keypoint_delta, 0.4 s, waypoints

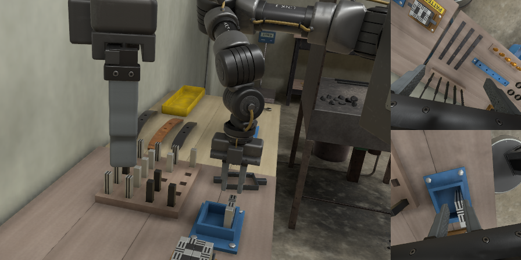R 119 430 756, 0 100 0, 97 0 -23, 26. L -58 130 333, 0 100 0, 16 0 -99, 110. Base. Camera 537, 3 36 93, 100 -8 0

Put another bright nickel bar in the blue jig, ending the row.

R365491570495501501503501499 L499500501 B500500500
